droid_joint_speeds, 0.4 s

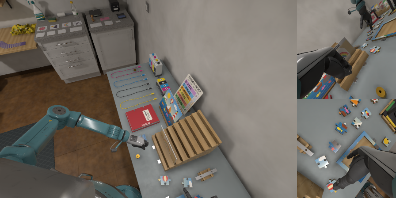R joints -28 27 20 131 39 -99 140, 256 -351 117, 50 49 -71, -50 -50 -71, 63, tips 16 -6 124, 16 101 125, 6 43 82. L joints 67 29 -107 94 46 -5 18, 402 -34 122, 11 -36 -93, -27 89 -37, 0, tips 14 -39 124, 21 -48 125, 4 -49 125. Torso joints 474. Base. Camera 144 -174 1020, 54 24 -80, 42 -91 1

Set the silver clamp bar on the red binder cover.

[0.00, 0.00, 0.00, 0.00, 0.00, 0.00, 0.00, 0.25, 0.000, 0.000, 0.000, 0.000, 0.000, 0.000, 0.000, 0.003, -0.010, 0.00, 0.00, 0.00, 0.00, 0.00, 0.00, 0.00, 1.00, 0.000, 0.000, 0.000, 0.000, 0.002, 0.000, 0.000, 0.000, 0.000, 0.000, 0.000, 0.000, 0.000]
